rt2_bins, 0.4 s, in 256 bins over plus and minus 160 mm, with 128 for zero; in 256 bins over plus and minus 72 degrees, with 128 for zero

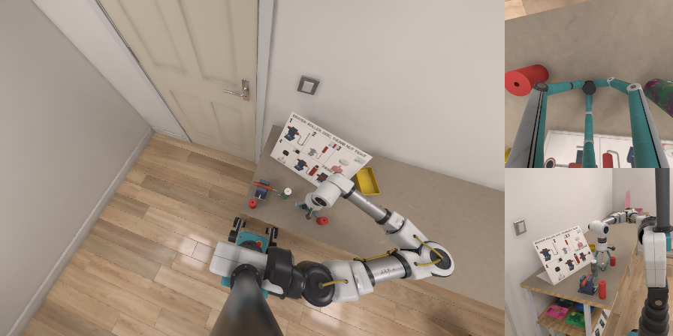R 352 -227 17, 0 0 -100, 70 71 -1, 22, tips 0 -17 199, 15 9 199, -15 9 199. Base. Camera 147 5 945, 35 10 -93, 26 -97 -1

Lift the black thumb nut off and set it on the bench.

0 128 128 128 128 128 128 245 128 128 128 128 128 128 128 128 128 128 128 128
